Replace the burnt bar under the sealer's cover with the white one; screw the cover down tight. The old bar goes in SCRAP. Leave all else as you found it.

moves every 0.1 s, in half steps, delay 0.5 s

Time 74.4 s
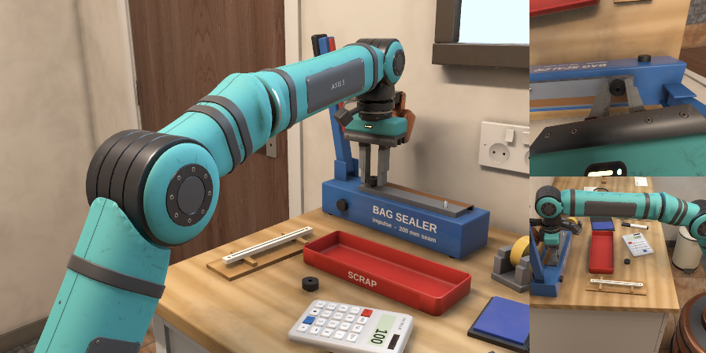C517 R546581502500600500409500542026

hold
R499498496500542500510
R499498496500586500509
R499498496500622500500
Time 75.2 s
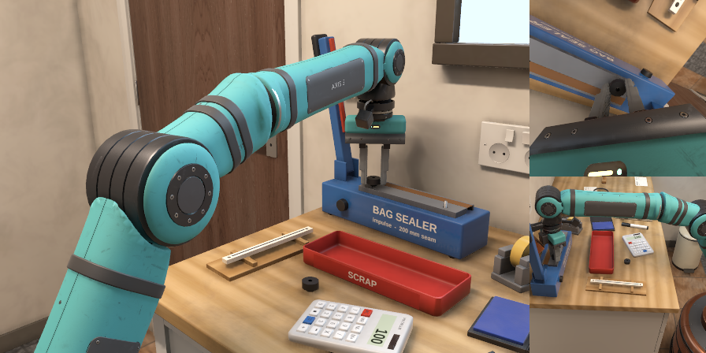C517 R546581502500600500404500528036

R499496497500640500500
R499496498500640500500
R498496498500640500500
R498496496500640500500
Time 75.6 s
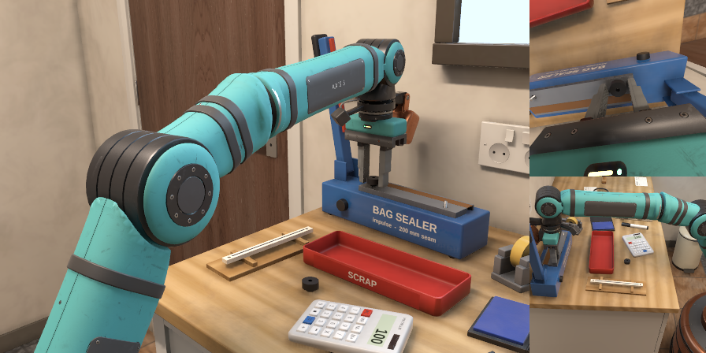C517 R546581502500600500446500584035

R499496496500640500500
R498496496500640500500
R499496498500640500500
R498496499500640500500
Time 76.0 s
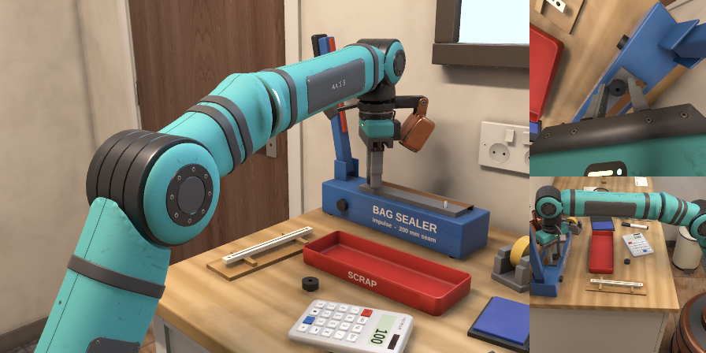C517 R546581502500600500529500596035

R499496497500628500465
R499498497500556500500
R498498498500472500500
R498498498500406500500
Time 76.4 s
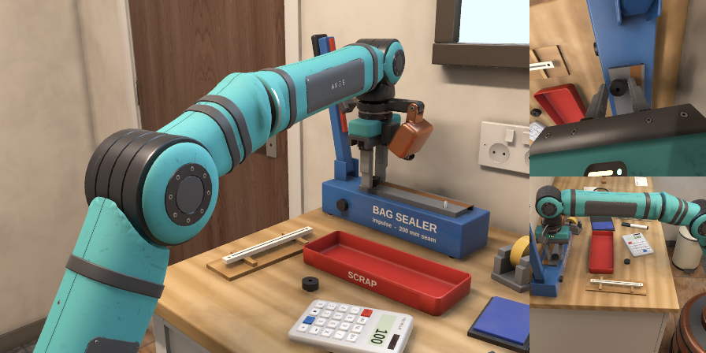C517 R546581502500600500588500548035

R498498498500374500500
R499498498500364500500
R499496497500362500500
R499496497500360500500
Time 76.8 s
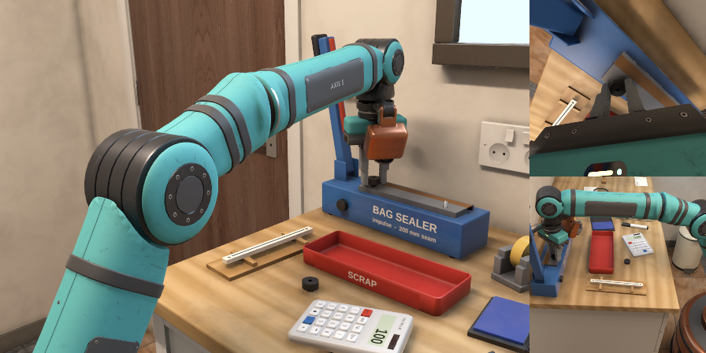C517 R546581502500600500600500504024

R500496497500360500500
R499496498500360500500
R498496496502360499500
R500494498502360500500
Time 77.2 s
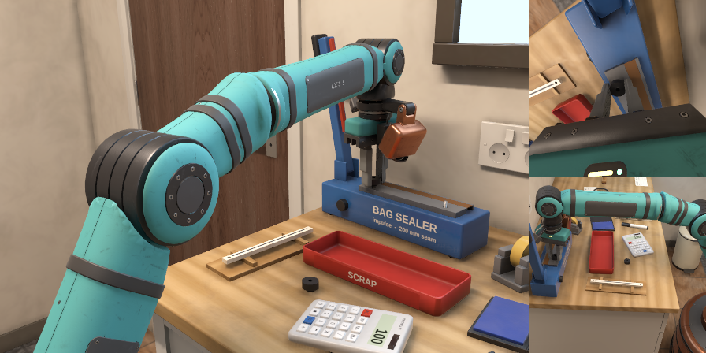C517 R546581502500600500570500571024

R498494498500360500500
R498494498500360500500
R499492497501358498500
R499492497501358498500
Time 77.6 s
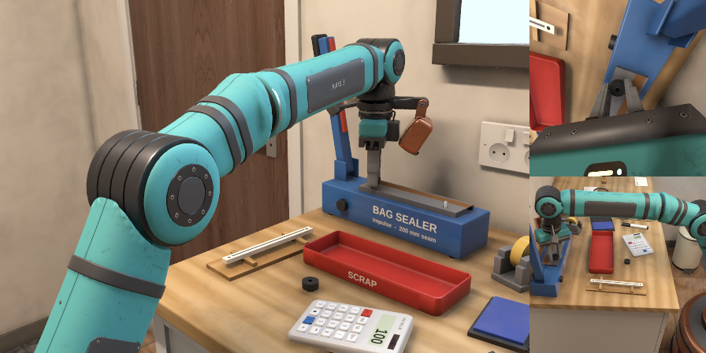C517 R546581502500600500511500599024

R500492497500366500500
R499492498500402500500
R498492496
hold
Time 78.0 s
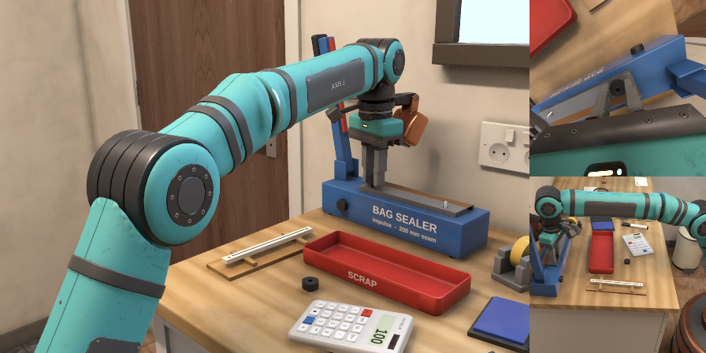C517 R546581502500600500439500579024

hold
hold
hold
R500476498
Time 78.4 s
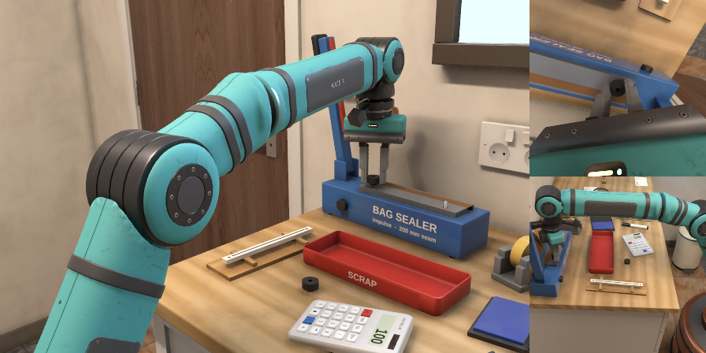C517 R546580502500600500402500522024

R495456493
R476444472
R455448446
R429462416
